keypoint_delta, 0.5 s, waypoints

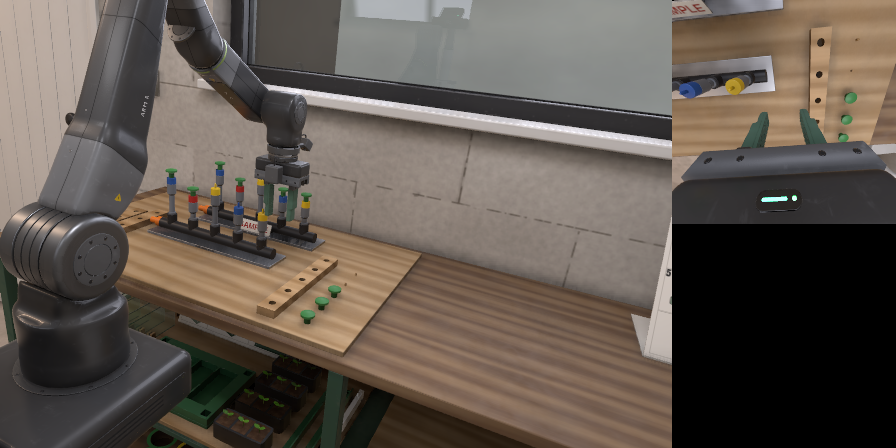R -93 347 1002, 0 100 0, 91 0 -41, 44. Base. Camera 508, 3 34 94, 100 -10 0

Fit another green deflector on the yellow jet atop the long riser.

R633597411500500500500499500
